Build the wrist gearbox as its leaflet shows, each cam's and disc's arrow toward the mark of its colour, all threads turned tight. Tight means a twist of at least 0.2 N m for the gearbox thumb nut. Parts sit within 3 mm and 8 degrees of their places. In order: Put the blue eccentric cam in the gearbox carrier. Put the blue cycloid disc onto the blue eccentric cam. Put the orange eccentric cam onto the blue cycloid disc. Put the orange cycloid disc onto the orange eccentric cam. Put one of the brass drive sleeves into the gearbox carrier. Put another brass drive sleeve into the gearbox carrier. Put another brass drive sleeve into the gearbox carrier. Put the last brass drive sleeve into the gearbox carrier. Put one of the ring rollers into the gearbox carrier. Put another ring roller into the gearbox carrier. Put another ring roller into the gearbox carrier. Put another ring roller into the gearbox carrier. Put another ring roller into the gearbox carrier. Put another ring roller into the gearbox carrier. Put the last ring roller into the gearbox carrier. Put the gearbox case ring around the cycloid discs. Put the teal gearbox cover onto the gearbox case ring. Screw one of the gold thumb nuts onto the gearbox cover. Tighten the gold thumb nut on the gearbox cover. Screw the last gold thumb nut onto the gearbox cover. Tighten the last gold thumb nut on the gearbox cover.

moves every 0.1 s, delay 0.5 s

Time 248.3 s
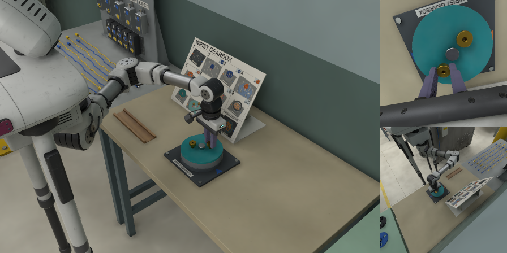C538 R514731514500600499468501595024e439681564

hold
hold
hold
hold
R500500500500477500500
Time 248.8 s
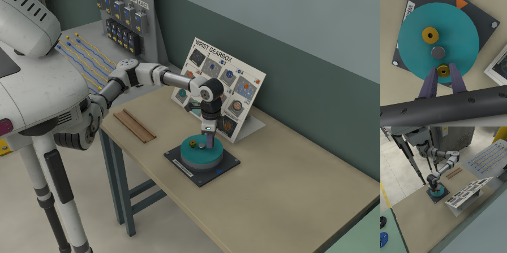C538 R514731515500600500521500598030e438682564

R500500500500454500500e500500500
R500500500500441500500
R501500500500440500500
R501500500500440500500
R500500500500440499500e499496500
R500500500500440499500
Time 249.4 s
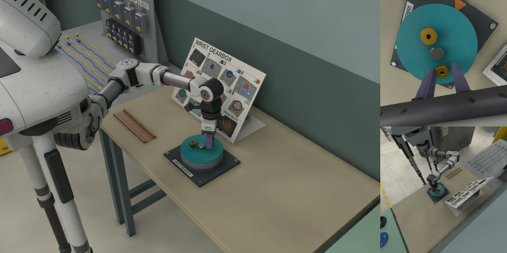C538 R514731515500600500501500600031e439682564

R500500501500440500500
R500500500499440500500e498497501
R500500500499440500500
R500500500500440500500
R500501500500439500500
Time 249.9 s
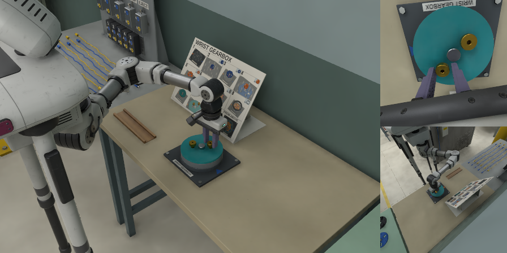C538 R514731515500600501410500543031e438680564

R500500500500440499500e499497500
R500500500500440500500
R500500500499440500500
R500500500499440500500
R500500500500440500500
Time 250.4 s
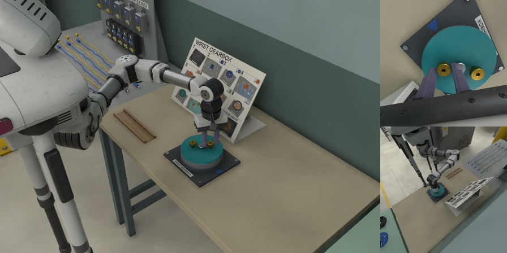C538 R514731515500600500412500452031e438677564

R500500500500440500500
R500500500500440500500e500494499
R500500500500440500500
R500500500500440500500
R500500500500440500500
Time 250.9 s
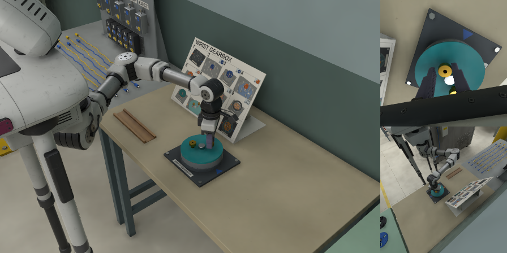C538 R514731515500600500497500400031e438674564

R500500500500440500500e499493499
R500500500500440500500
R500500500500440500500
R500500500500443500500
R500500500500463500500
